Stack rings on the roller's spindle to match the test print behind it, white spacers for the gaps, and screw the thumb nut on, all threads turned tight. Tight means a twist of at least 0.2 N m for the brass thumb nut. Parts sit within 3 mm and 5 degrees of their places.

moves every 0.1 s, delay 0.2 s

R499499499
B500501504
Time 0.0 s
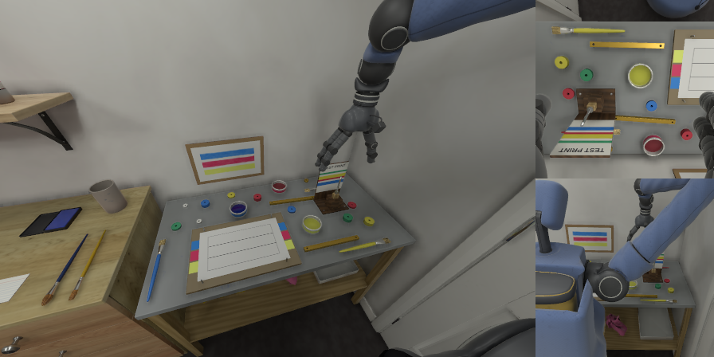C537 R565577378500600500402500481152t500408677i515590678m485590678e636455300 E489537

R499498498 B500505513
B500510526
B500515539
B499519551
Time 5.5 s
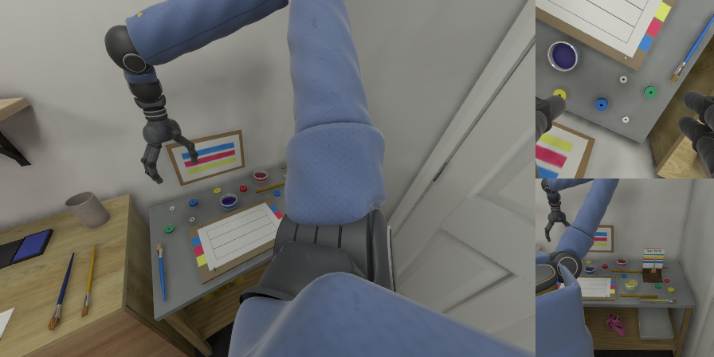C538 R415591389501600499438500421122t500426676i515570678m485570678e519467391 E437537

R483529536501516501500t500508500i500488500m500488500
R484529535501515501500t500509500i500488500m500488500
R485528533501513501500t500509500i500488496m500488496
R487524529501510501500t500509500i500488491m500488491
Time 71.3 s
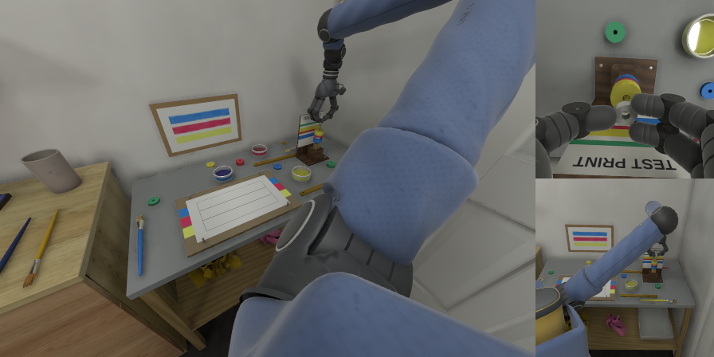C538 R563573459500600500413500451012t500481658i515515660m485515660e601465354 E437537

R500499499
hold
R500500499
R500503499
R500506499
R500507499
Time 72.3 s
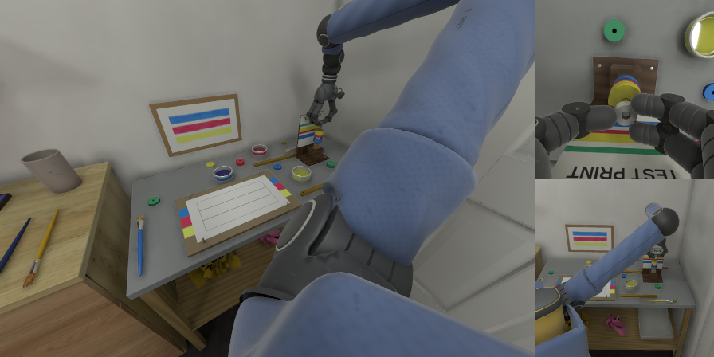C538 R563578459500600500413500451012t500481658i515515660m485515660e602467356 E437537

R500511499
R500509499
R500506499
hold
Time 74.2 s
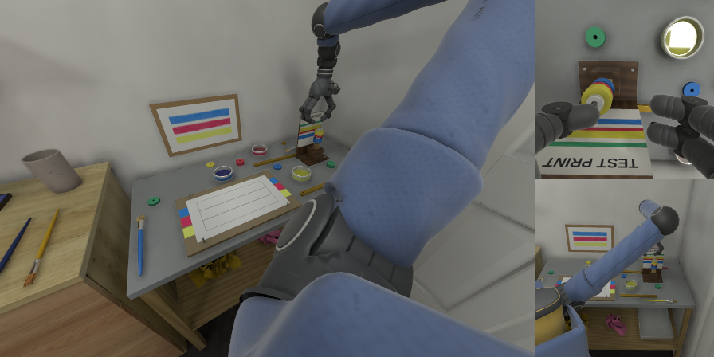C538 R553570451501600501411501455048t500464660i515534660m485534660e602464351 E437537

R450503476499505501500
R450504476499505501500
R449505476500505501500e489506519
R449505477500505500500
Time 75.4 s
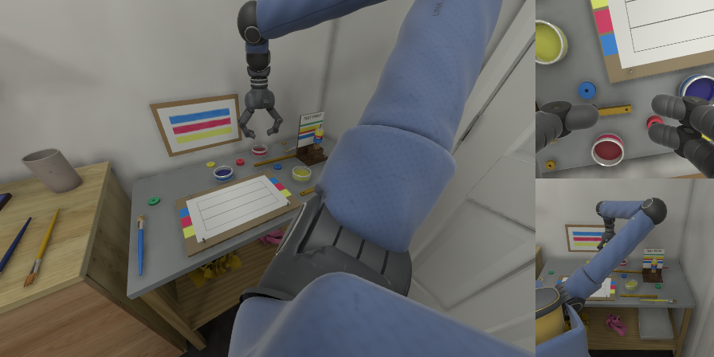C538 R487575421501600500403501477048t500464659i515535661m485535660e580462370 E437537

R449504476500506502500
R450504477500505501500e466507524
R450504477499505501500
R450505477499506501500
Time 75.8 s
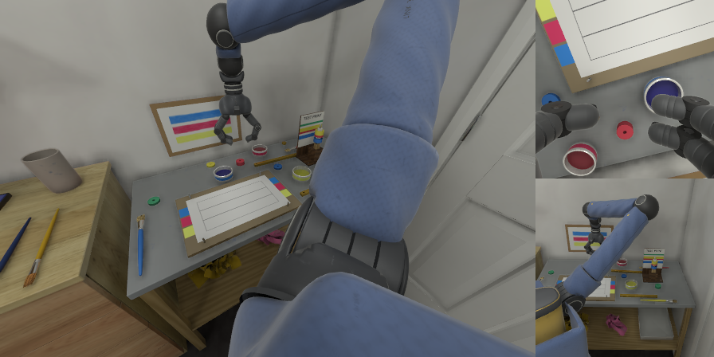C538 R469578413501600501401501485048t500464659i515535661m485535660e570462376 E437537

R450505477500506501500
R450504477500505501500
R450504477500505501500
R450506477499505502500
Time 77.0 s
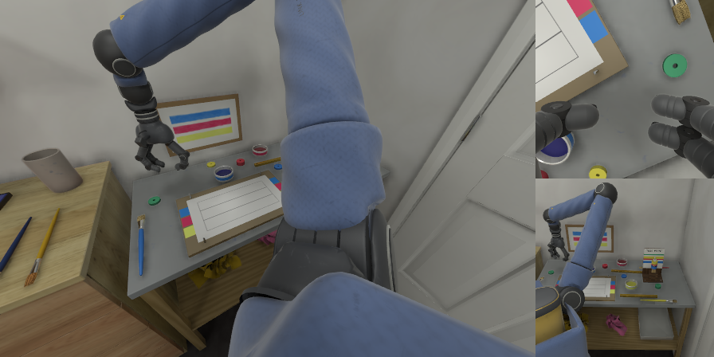C538 R408593386501600500400501507048t500464659i515535661m485535660e509460385 E437537

R469540489
R475538491e470533518
R481532493500500502500e481542526
R488524497e490540526
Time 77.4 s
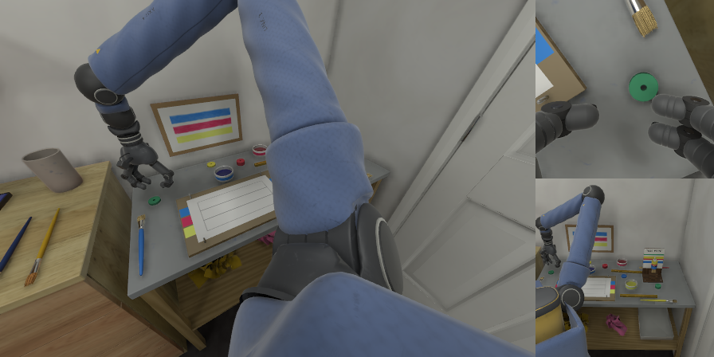C538 R393609380502600500400502510048t500464659i515535661m485535660e488466386 E437537

R492516498e495531520
R496507498500500501500e497519512
hold
R500498498
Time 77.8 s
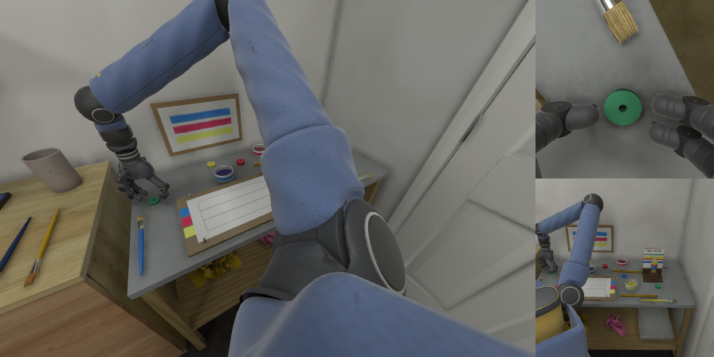C538 R387620379500600500400500510048t500464659i515535661m485535660e482481395 E437537

hold
hold
hold
hold
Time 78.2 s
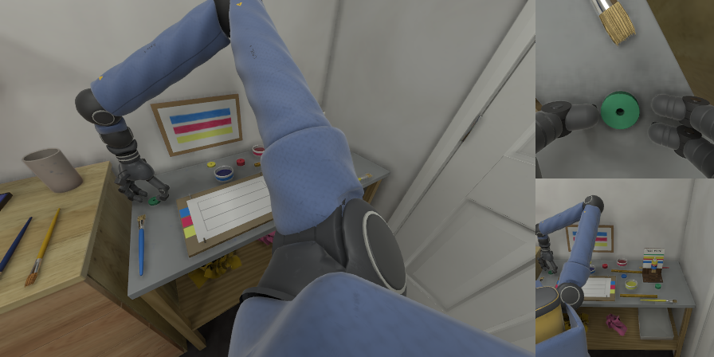C538 R386621379500600500400500510048t500464659i515535661m485535660e482482396 E437537

R501498499
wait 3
R501499499
R503500500
R504502501
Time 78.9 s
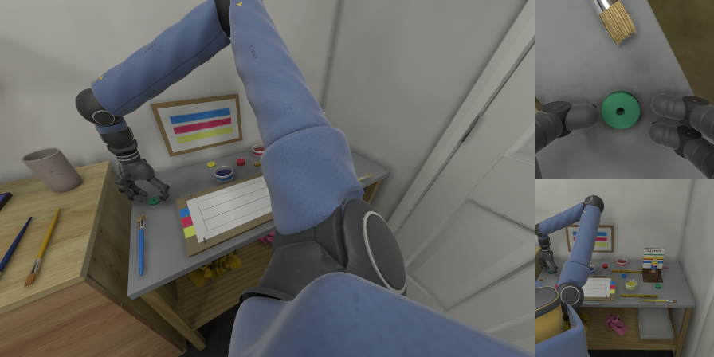C538 R386621379500600500400500510048t500464659i515535661m485535660e483482396 E437537

R504502501
R503502501
R502502500
R502503500
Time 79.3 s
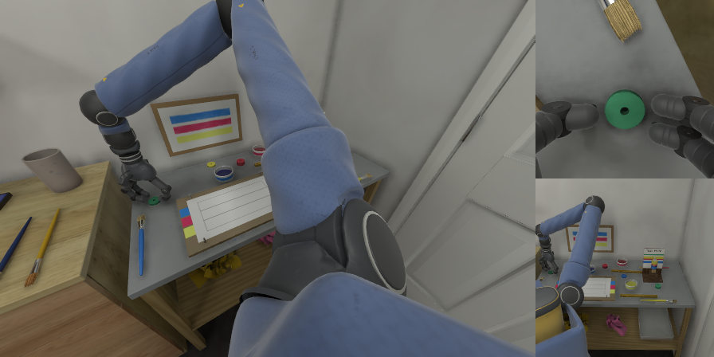C538 R388622379500600500400500510048t500464659i515535661m485535660e483483397 E437537

R501504499
R501504499
R501503499
R501502499
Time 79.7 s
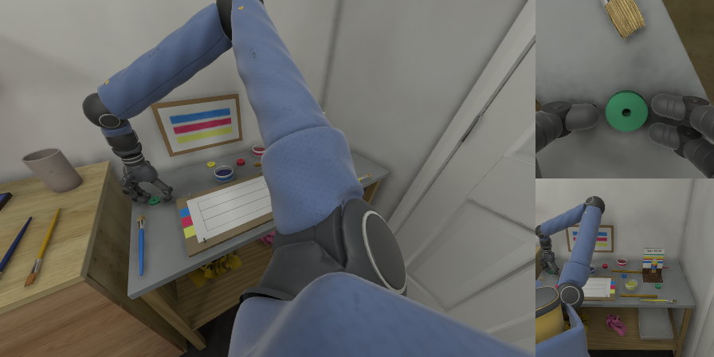C538 R388624380500600500400500510048t500464659i515535661m485535660e483484397 E437537

hold
hold
Rt500504500i500496500m500496500
Rt500512500i500488500m500488500
hold
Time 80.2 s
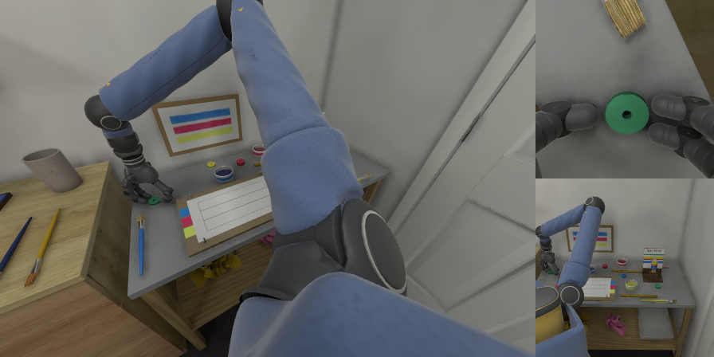C538 R388625380500600500400500510048t500464659i515535660m485535660e483484398 E437537

Rt500506500i500495500m500495500
Rt500499499i500499499m500501500
Rt500501497i500498498m500499498
Rt500504497i500496498m500497498
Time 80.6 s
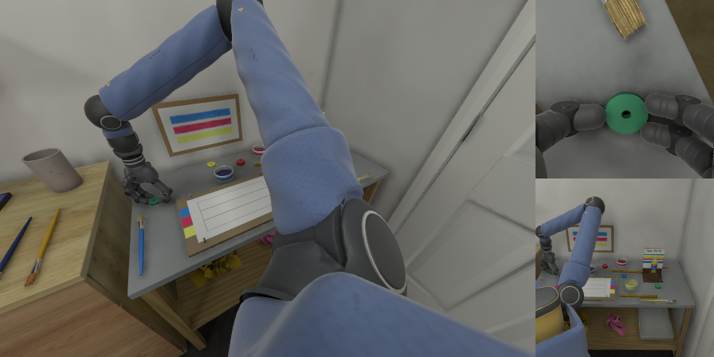C538 R388625380500600500400500510034t500471660i515528661m485527661e483484398 E437537

hold
Rt500505499i500495499
Rm500497499
hold
hold
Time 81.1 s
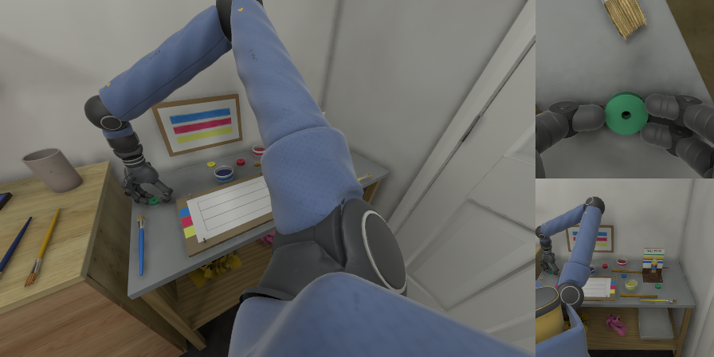C538 R388625380500600500400500510034t500470658i515528660m485527659e483484398 E437537

R500489499
R502478499
R507464501e519493501
R514456505500499500500e528492503
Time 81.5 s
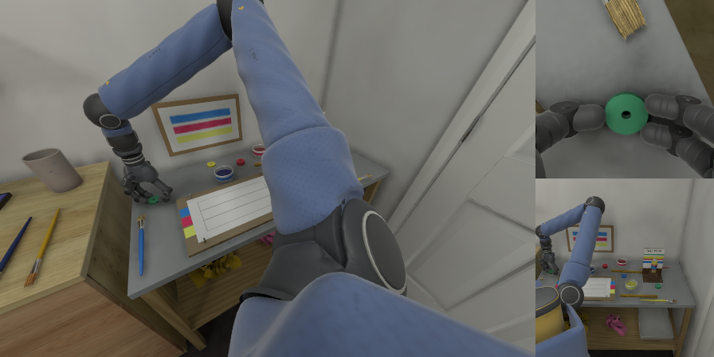C538 R388623380500600500400500510034t500471659i515528660m485527659e483484397 E437537

R523455510500498500500e535489502
R531458513500496500500e540488501
R538465516500496499500e545492502
R542470519500495499500e548497504
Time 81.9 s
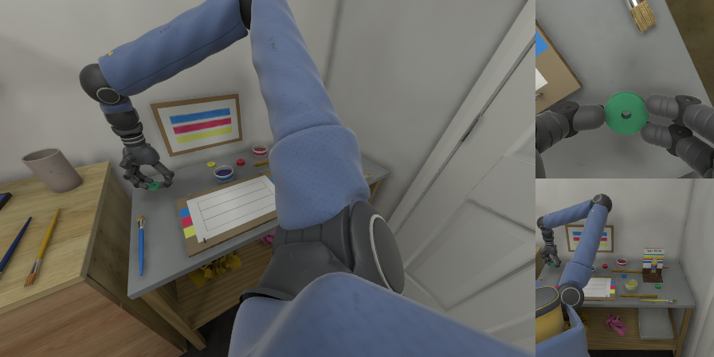C538 R395606383499600500400499508034t500471659i515528660m485527659e495479398 E437537

R546477520500495499500
R547481522501495499500
R549485522501494499500
R549486522500494499500
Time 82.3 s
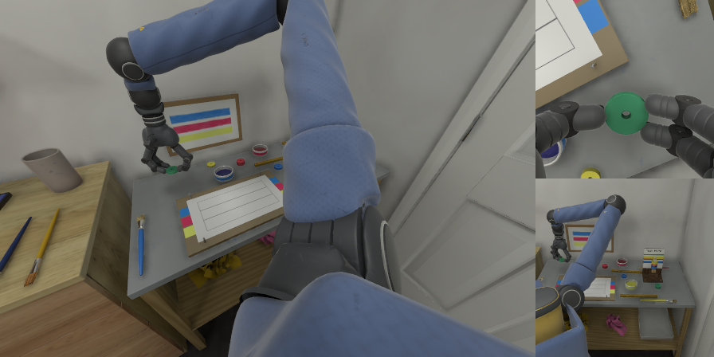C538 R416594392499600500400499500034t500470659i515528660m485527659e522477399 E437537

R549487522500494499500
R549488523501493499500
R550488523501493499500e547520502
R549488522501493498500e545522502
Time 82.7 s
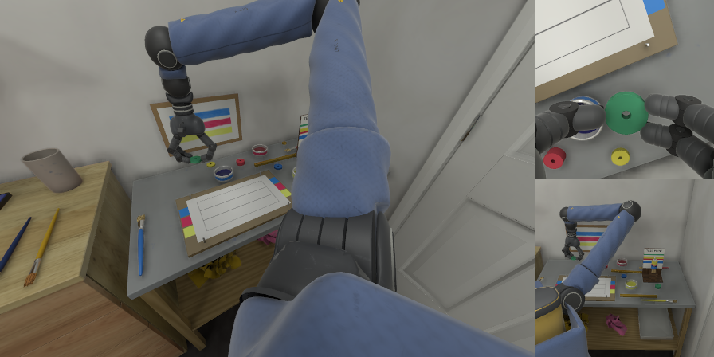C538 R433589401499600499400499492034t500470659i515528660m485527659e539481400 E437537

R544489520501494498500e539520500
R539490518501494499500e533509494
R537490517501494499500e530498488
R538489516501495498500e529491484
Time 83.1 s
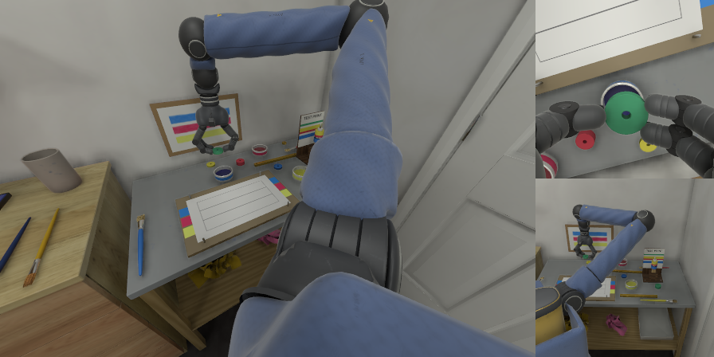C538 R454585411499600499402498481034t500470659i515528660m485527659e563491400 E437537

R538490517501495498500e527482478
R541490519501494499500e527471469
R544488520501494499500e525460460
R548487521501494499500e520452453
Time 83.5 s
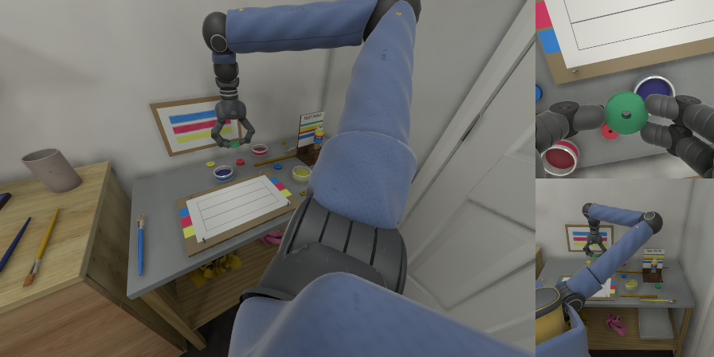C538 R468582417499600499403499474034t500470659i515528660m485527659e573488394 E437537

R549487522501493500500e515453452
R549487522501493500500e517470463
R550488522500494500500e519488475
R550490522500495500500
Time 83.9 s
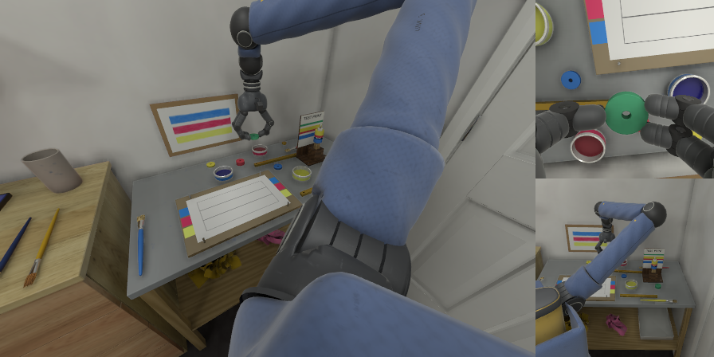C538 R490577428500600500407500463034t500470659i515528660m485527659e584467372 E437537

R550491522501495499500
R549492521501495499500
R549493521501495499500
R550495521501496499500
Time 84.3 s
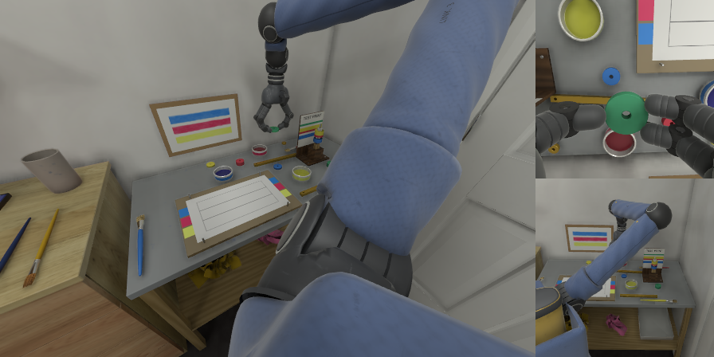C538 R509574436499600499410499457034t500470659i515528660m485527659e591465365 E437537

R550495521501496499500
R550497520
R550498520e504498493
R550499520
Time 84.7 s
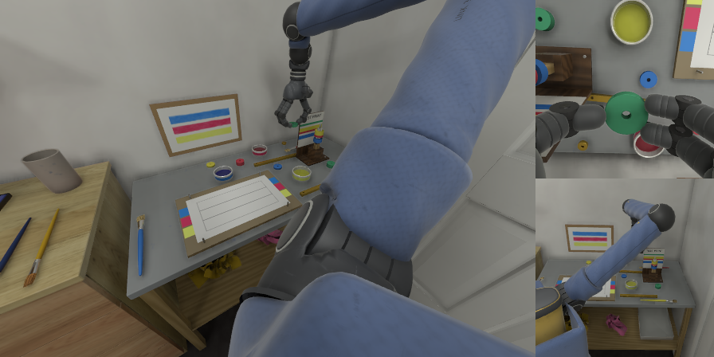C538 R532572447499600499413499451034t500470659i515528660m485527659e597464357 E437537

R549500519
R545502517
R539502515
R529501511
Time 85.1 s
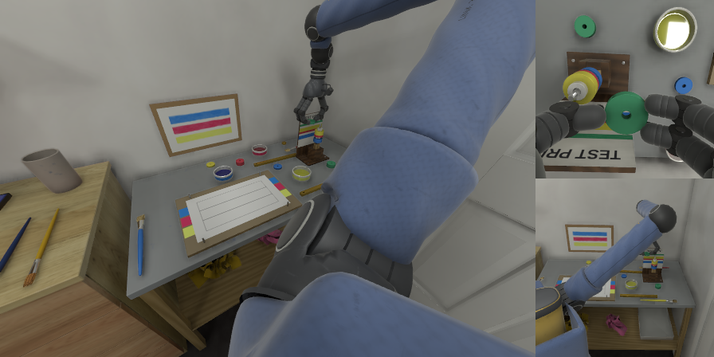C538 R553573455499600499413499451034t500470659i515528660m485527659e599464354 E437537

R520500507
R511499503
R504499501
hold
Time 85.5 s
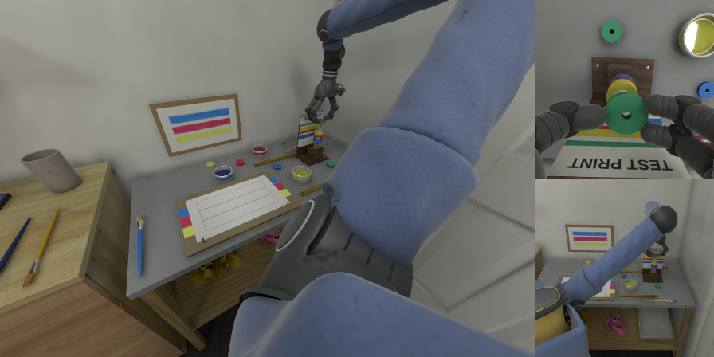C538 R562574459500600499413499452034t500470659i515528660m485527659e600464354 E437537

hold
hold
hold
hold
R499498499
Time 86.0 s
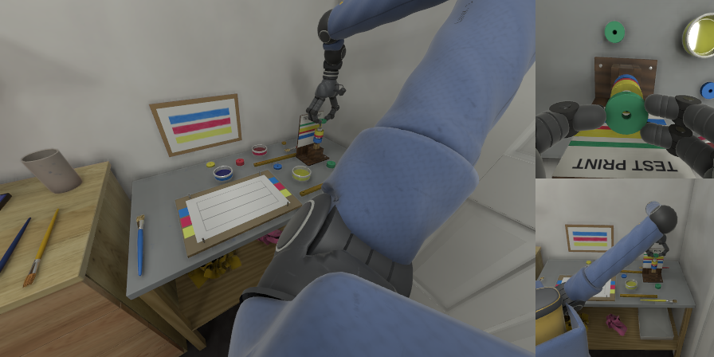C538 R563574459500600500413500451034t500470659i515528660m485527659e600464354 E437537

hold
R499498499
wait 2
R500503499
R500507500
R499508500
R499507500
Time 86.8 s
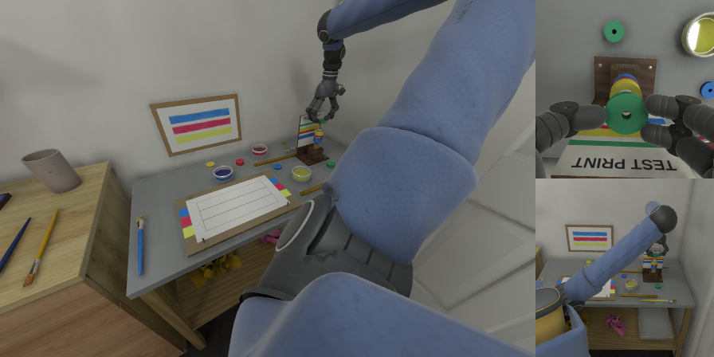C538 R563574459500600500413500452034t500470659i515528660m485527659e600464355 E437537

R500507499
R500508498
R500508498
R501507499
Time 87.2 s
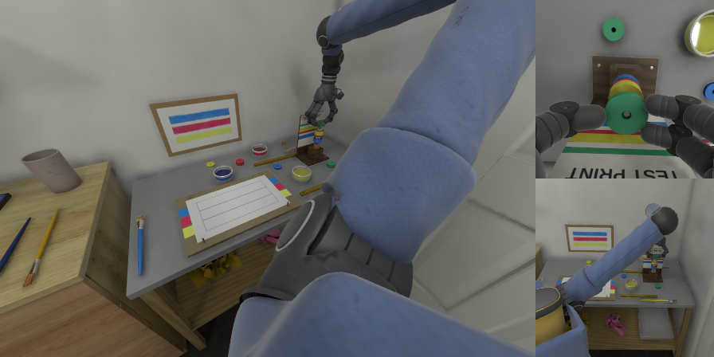C538 R562578460500600500413500451034t500470659i515528660m485527659e601466356 E437537

hold
hold
hold
hold
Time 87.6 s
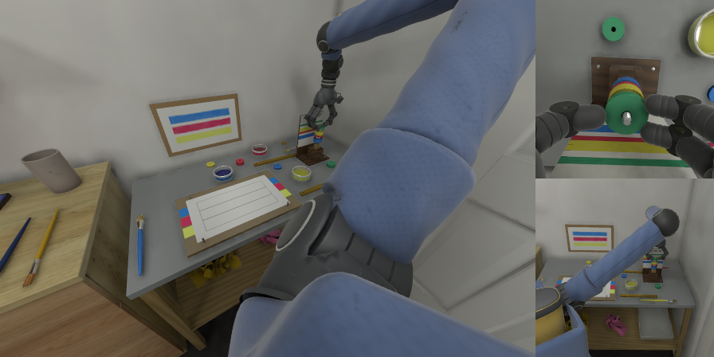C538 R563581460500600500413500452034t500471659i515528660m485527659e602468357 E437537

Rt500502501i500497500m500500502
Rt500489512i500511512m500514513
Rt500464521i500536520m500538521
Rt500448517i500550517m500550517
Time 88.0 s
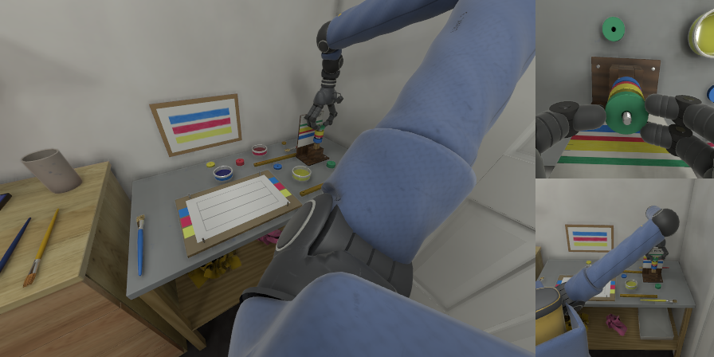C538 R563581460500600500413500451035t500470659i515528661m485527661e602468357 E437537

Rt500452506i500545507m500544506
Rm500525499
Rt500486497m500511498
Ri500508498m500509498
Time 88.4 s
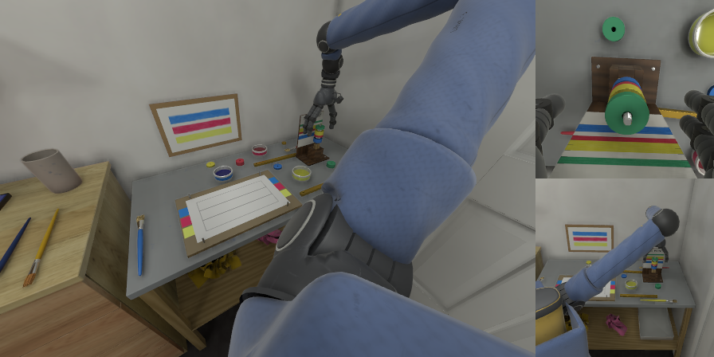C538 R563581460500600500413500451140t500417679i515579680m485579680e602468357 E437537

Rm500506499
Rt500498500i500505499
R499495499t500509500i500491500m500490500
R498488499t500512500i500488500m500488500
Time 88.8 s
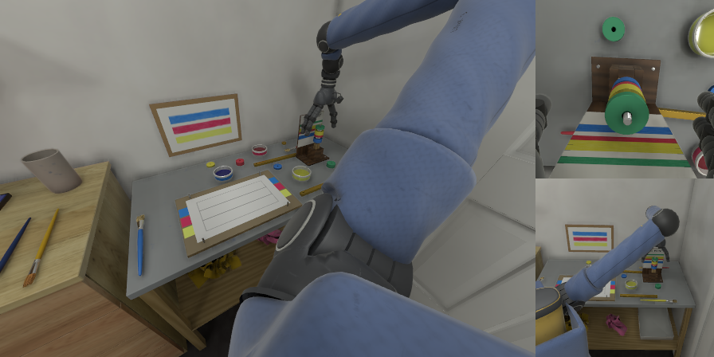C538 R563581460500600500413500451152t500408677i515589678m485590678e602468357 E437537

R497479499t500511500i500489500m500489500
R496470500t500509499i500490499m500490499
R493464503t500507500i500489500m500489500
R490462507t500507500i500489500m500489500
